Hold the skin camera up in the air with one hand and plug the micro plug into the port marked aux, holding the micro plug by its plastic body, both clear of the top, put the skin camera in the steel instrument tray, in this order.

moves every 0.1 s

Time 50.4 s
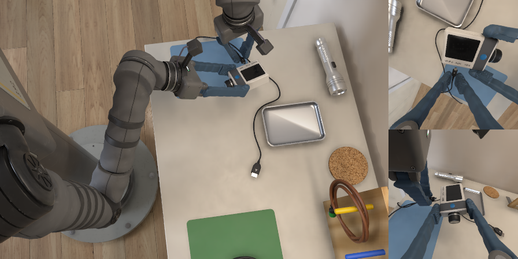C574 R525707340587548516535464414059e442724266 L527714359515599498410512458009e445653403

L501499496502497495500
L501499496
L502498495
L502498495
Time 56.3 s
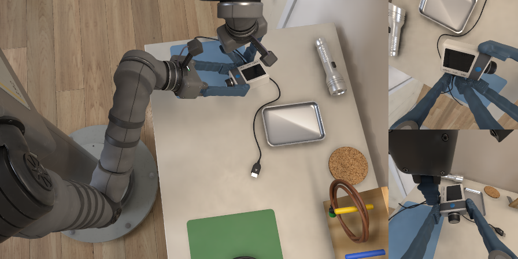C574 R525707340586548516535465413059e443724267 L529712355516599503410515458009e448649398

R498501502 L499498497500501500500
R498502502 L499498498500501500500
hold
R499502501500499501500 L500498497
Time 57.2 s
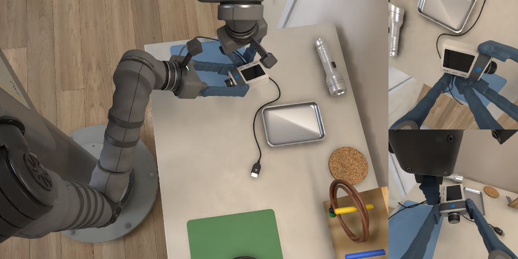C574 R525707340586548515535464413059e442724267 L529713355515599504410515459009e449649398

hold
hold
hold
L499501501501500500510
L499501502501500500509
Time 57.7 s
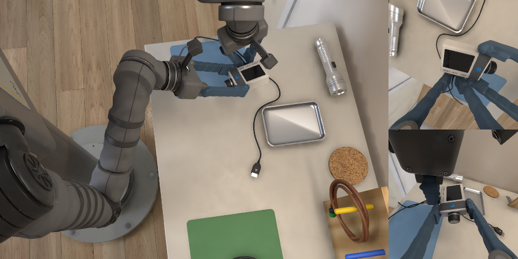C574 R525707340586548516535465413059e442724267 L529713355515599504410515459009e449648397

hold
hold
L499501499
hold
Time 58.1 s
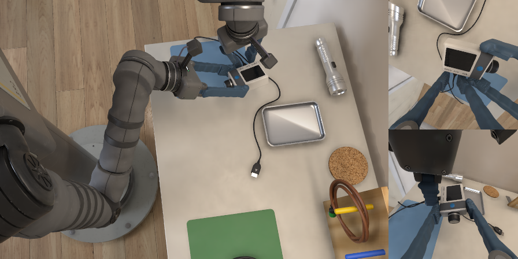C574 R525707340586548516536464414059e442724267 L529713356515599505410515459018e449648397

hold
R501499501500500499500
hold
hold
L497496503
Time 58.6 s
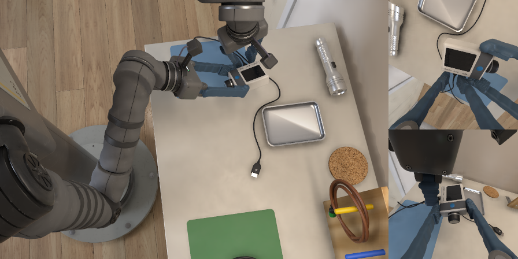C574 R525707340586548515535464414059e442724267 L529713356515599505410515459017e449648397

L496491507
L495485513
R502500499501501500500 L496481518
R510502493504503501500 L499478526
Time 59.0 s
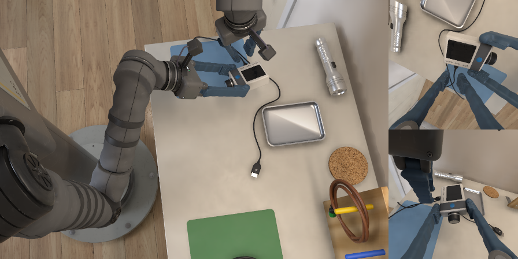C574 R526707340587548515535464413059e442724267 L528708360515599505410515459018e448646401

R522506486507506503500 L502479531
R534509479510509504500 L504482530
R541512474513512505500 L504487524
R544514472514513505500 L503493515
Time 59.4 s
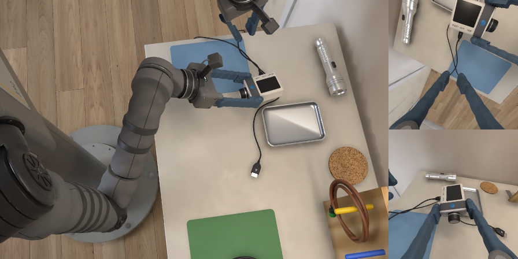C574 R536710334586550512527476407059e447723264 L528702370515599505410515459018e446641407

R544518471514514504500
R544520471514514504500
R541522473514513503500
R534519478511510503500
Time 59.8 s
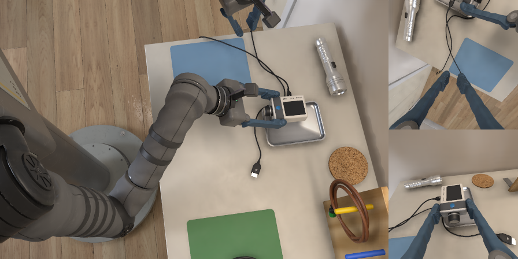C574 R552717323584553507512494401059e452722261 L529701372514599505410515459018e446641407

R525514483508508502500
R514507491
R506503496502502500500
hold
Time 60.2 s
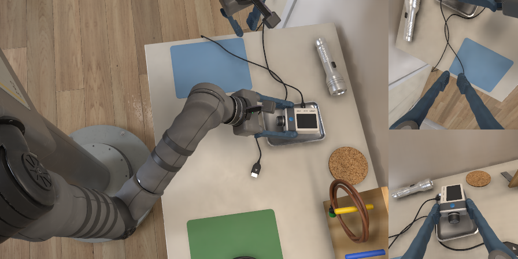C574 R559721319584555505505502400059e453722260 L529701371514599505410515459018e446641407

hold
hold
hold
R500506501
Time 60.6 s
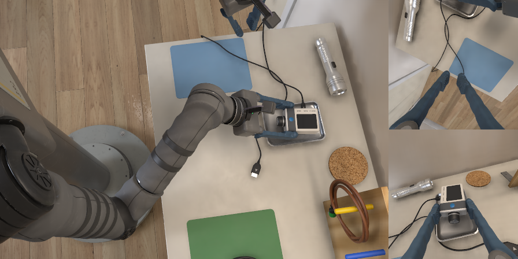C574 R559721319584555505505502400059e453722260 L529701372514599505410515459018e446641407

R500512501
R499518502
R499519502
R499518502
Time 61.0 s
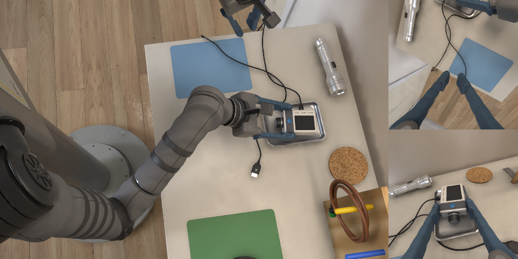C574 R559727320584555505505502400059e451722260 L529701371514599505410515459018e446641407

R500514501
R500510500
R500506500
R500503500
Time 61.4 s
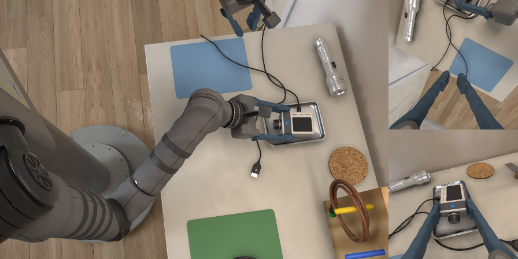C574 R559731320584555505505502400059e450723259 L529701371514599505410515459018e446641407

hold
hold
R500502500500500500510
R500502500500500500507
hold
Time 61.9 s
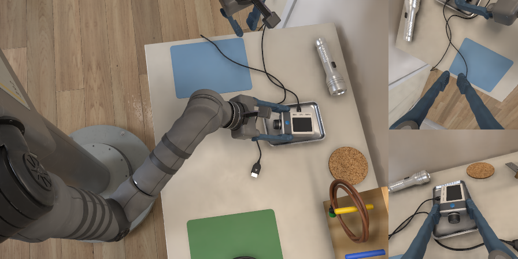C574 R559731320584555505505502400064e450723259 L529701371514599505410515459018e446641407

hold
hold
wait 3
R500492500
R499484500
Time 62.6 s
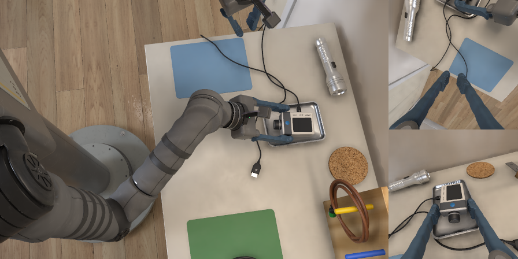C574 R559731320584554505505502400066e450723259 L529701371514599505410515459018e446641407

R497473499
R492465499
R484458499
R476455499
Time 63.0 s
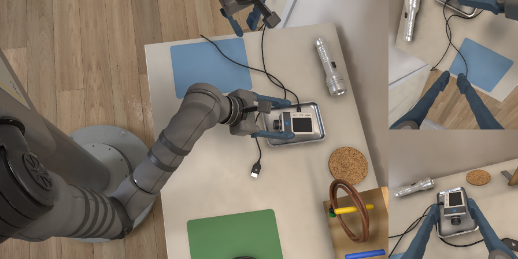C574 R556719320584554505505502400066e452722261 L529701371514599505410515459018e446641407

R476460499
R481470499
R489483499
R495493500
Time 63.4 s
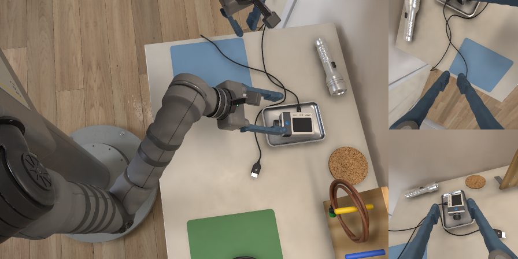C574 R549708319584554506505502400066e452722264 L529701372514599505410515459018e446641407

hold
hold
hold
hold
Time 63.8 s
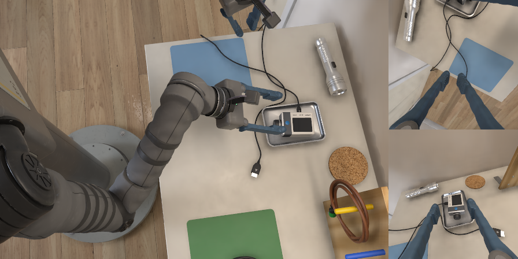C574 R548707319584554505505502400066e452722264 L529701371514599505410515459018e446641407

hold
hold
hold
hold
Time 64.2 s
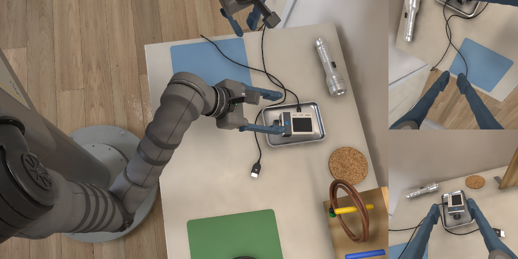C574 R548707319584554505505502400066e452722264 L529701371514599505410515459018e446641407

hold
hold
hold
hold
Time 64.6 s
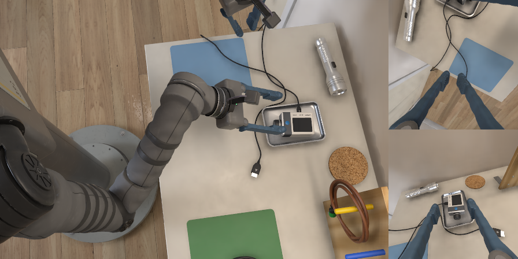C574 R548707319584554505505502400066e452722264 L529701371514599505410515459018e446641407

done
